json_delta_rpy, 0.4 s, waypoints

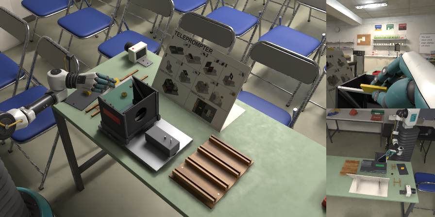R 477 -499 193, 50 -72 -48, -32 -67 68, 0, tips 14 37 124, 25 51 126, 4 54 124, -10 41 58, -21 38 54. Base. Camera -409 -1098 1067, 66 28 -69, 39 -92 0

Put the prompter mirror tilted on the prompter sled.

{"arm": {"position": {"x": -0.3, "y": -0.7, "z": -0.6}, "grip": 0.32, "thumb": {"thumb_x": -3.6, "thumb_y": -16.3, "thumb_z": 0.1}, "index": {"index_x": -0.4, "index_y": 13.3, "index_z": 2.2}, "middle": {"middle_x": 2.1, "middle_y": 15.0, "middle_z": 0.6}, "ring": {"ring_x": -0.2, "ring_y": 0.4, "ring_z": -0.2}, "little": {"little_x": 0.6, "little_y": 0.0, "little_z": 0.4}}, "base": {"forward": -0.1, "left": -0.1, "turn_left": 0.0}}
